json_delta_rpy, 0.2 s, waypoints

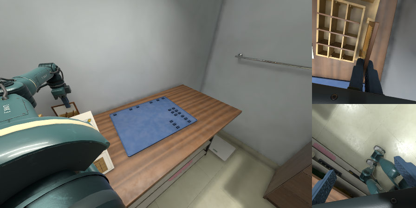R 370 -278 372, -1 -1 -100, -76 -65 1, 110. L 182 805 197, 0 0 -100, 36 93 0, 6. Base. Head 40 34. Camera 97 57 573, 63 53 -56, 64 -77 0

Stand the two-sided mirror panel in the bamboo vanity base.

{"right": {"position": {"x": 0.0, "y": -0.2, "z": 0.0}}, "left": {"position": {"x": -0.1, "y": 0.2, "z": -4.4}, "grip": 0.00}, "base": {"forward": 0.2, "left": -0.1, "turn_left": 0.0}}
